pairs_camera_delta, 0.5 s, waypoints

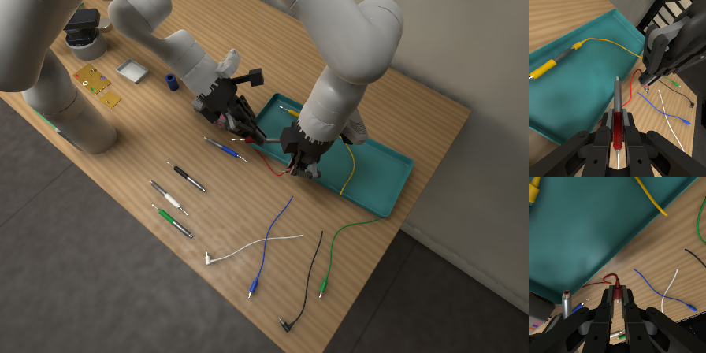R 67 -25 621, -18 44 88, 21 89 -40, 10. L -18 -95 651, 62 61 49, -3 65 -76, 11. Camera 654, -2 -40 -92

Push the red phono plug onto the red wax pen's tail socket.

R: position x=+28 y=-59 z=+16 rotation rx=+0.8 ry=+5.2 rz=+12.1 grip=-10 | L: position x=+0 y=+0 z=+0 grip=-11
